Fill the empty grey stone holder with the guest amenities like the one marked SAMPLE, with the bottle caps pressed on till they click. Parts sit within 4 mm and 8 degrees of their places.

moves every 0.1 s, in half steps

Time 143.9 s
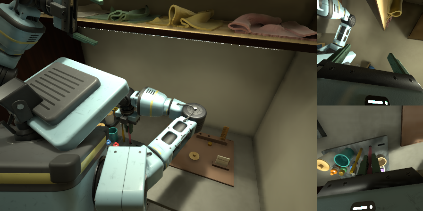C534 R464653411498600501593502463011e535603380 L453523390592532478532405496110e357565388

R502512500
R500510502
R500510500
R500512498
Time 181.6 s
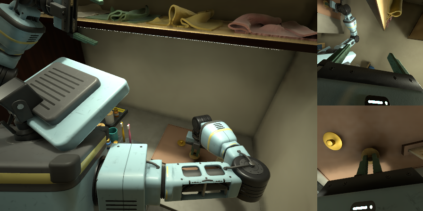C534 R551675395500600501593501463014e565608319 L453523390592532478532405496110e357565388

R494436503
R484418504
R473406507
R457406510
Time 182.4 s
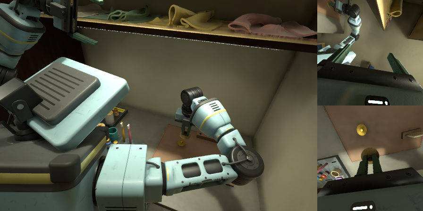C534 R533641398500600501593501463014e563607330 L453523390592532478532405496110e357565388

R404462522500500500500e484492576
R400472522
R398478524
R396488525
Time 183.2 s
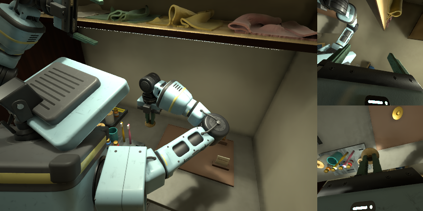C534 R489633408500600500593500463014e548602366 L453523390592532478532405496110e357565388

R396500523e439468569
R398500524e432476567
R396500525e426484566
R396500523
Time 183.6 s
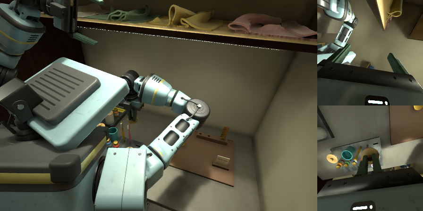C534 R466633413499600500593501463014e533597380 L453523390592532478532405496110e357565388

R396502523
R400512522
R406528522
R431552517
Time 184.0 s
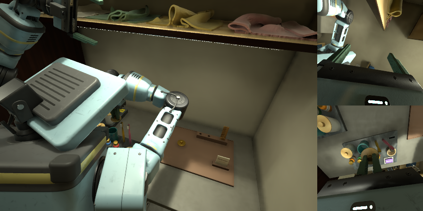C534 R444636418499600500593501463014e515597392 L453523390592532478532405496110e357565388

R457570510e468530517
R482568504e489528507
R496556500e500524502
R502542500
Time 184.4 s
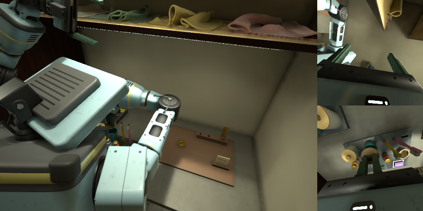C534 R438649419499600500593501463014e511603394 L453523390592532478532405496110e357565388

R502528500
R500514500
R500506500
hold
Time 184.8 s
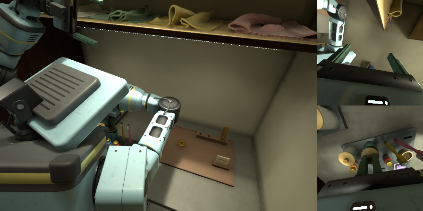C534 R439653419499600500593501463014e512605394 L453523390592532478532405496110e357565388

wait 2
R500502498
R500506498
R500508498
R500508500
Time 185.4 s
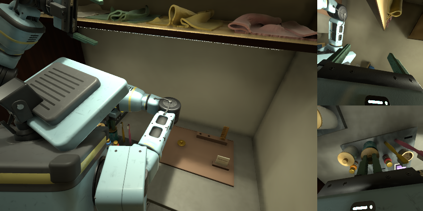C534 R439654419499600500593501463014e512605394 L453523390592532478532405496110e357565388

R500510500
R500510500
R500508500
R500508500
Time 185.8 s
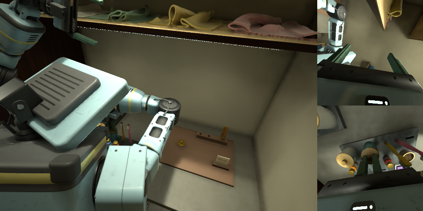C534 R438656419499600500593501463014e512606394 L453523390592532478532405496110e357565388

hold
hold
hold
R500500500500500500510
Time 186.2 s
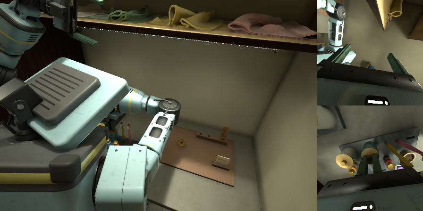C534 R438657419499600500593501463014e512607394 L453523390592532478532405496110e357565388

R500500500500500500507
hold
hold
R500492500
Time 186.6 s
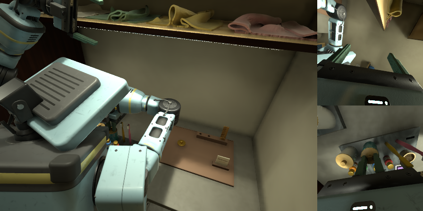C534 R438657419499600500593501463021e512607394 L453523390592532478532405496110e357565388

R500476500
R513462509
R535458525
R561464542500500500505
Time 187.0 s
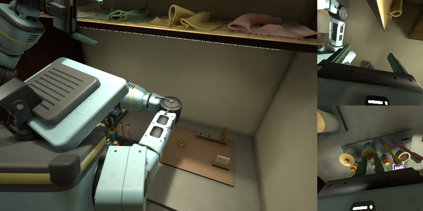C534 R442650421499600500593501463021e514604393 L453523390592532478532405496110e357565388

R582474552e540484480
R594484553
R599490548
R603494542
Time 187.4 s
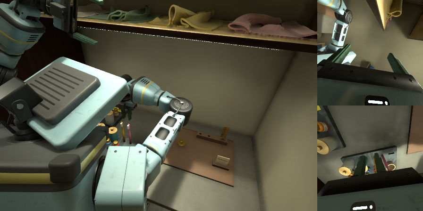C534 R461646432498600500593501463026e524602388 L453523390592532478532405496110e357565388

R606494534
R609496523
R610498513e552496459
R611502501500500498500
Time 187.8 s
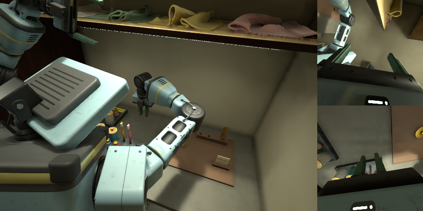C534 R481645437498600500593502463026e535603380 L453523390592532478532405496110e357565388

R610502491
R608508479
R608510471
R603516462
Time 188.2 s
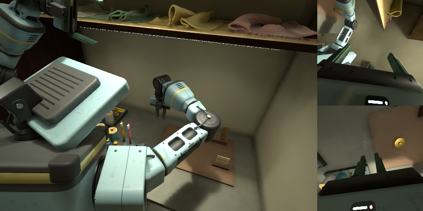C534 R508647434499600500593501463026e547604368 L453523390592532478532405496110e357565388

R596522454
R589534449
R585546445
R571562449
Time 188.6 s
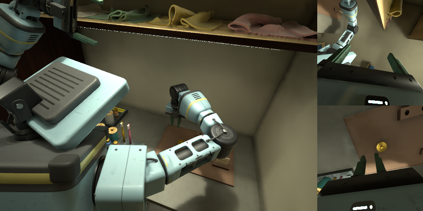C534 R528654423500600501593501463026e557608352 L453523390592532478532405496110e357565388

R554578458
R533576473
R515558486e506504483
R504534496
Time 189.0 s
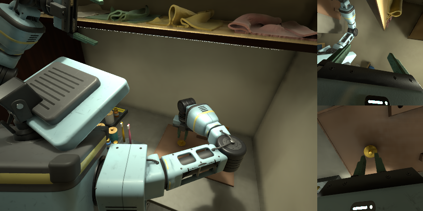C534 R536669417500600501593500463026e560611343 L453523390592532478532405496110e357565388

R502514500
hold
hold
hold
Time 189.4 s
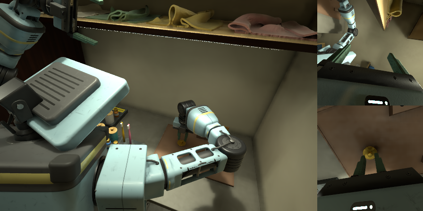C534 R536670417500600501593500463026e560611343 L453523390592532478532405496110e357565388

R498506500500500502500
R498514498502500502500
R500520498
R500520500
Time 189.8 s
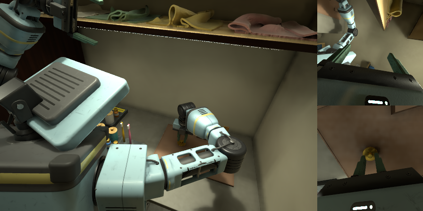C534 R536673417499600502593501463026e560611343 L453523390592532478532405496110e357565388

R500520502
R500516500
R500510500
hold
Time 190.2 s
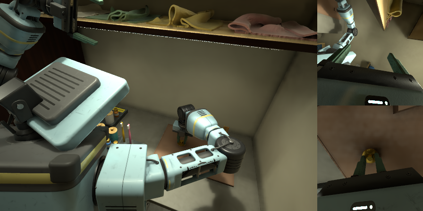C534 R536676417499600502593501463026e560612343 L453523390592532478532405496110e357565388

hold
R500500500500500500482
hold
hold
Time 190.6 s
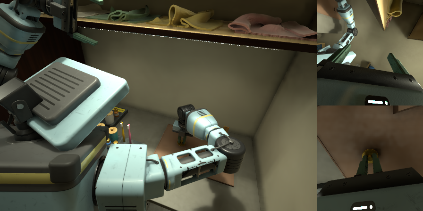C534 R536676417499600502593501463015e560612343 L453523390592532478532405496110e357565388

hold
hold
R500500500500500500494
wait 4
R500488500
R500474498
R494454497
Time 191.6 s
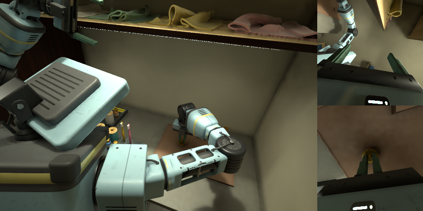C534 R536673417499600502593501463014e560611343 L453523390592532478532405496110e357565388

R483438496
R459430488
R434434479
R415448470
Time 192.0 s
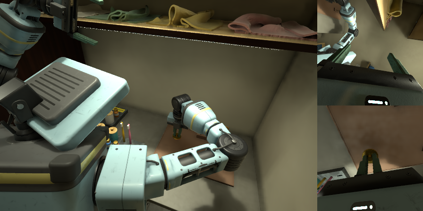C534 R525659413499600502593501463014e560609343 L453523390592532478532405496110e357565388

R404464467
R400478466e489488529
R398488466
R398494466498500502500
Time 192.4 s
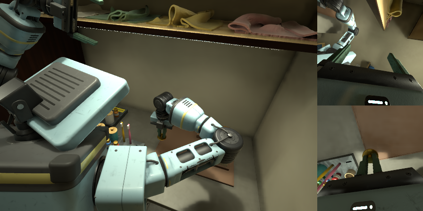C534 R504654406499600502593501463014e558607349 L453523390592532478532405496110e357565388

R396498466
R398502466498500500500
R398504464e462494564
R398506464e456492567
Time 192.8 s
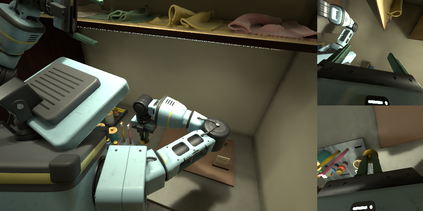C534 R482655398500600501593501463014e551607361 L453523390592532478532405496110e357565388

R400510466
R417520472
R440526480
R469528489
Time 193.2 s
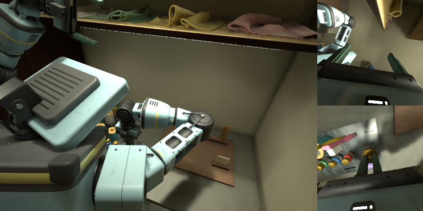C534 R466659393499600500593501463014e541608374 L453523390592532478532405496110e357565388

R489526495
R500516500
R500504500
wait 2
R500500500
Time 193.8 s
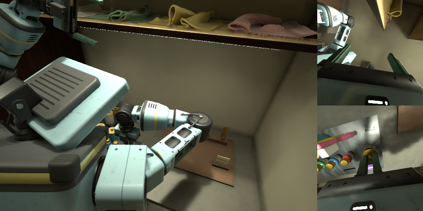C534 R465662393499600500593501463014e541610375 L453523390592532478532405496110e357565388

R500504502
R500508504
R500510502
R500510500
